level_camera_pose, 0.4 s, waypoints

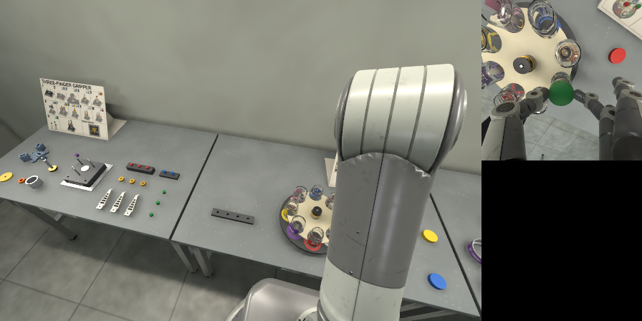R 388 693 375, 3 100 1, 97 -3 26, 43, tips 0 -35 175, 30 100 175, 0 31 177, -30 100 175. Base. Camera 854, 0 75 67, 100 0 0
R597673344503600501597497526043t500500500i500500500m500500500r500500500 B500500500

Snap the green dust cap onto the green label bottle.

R597675344502600500597498526028t500519494m500471490
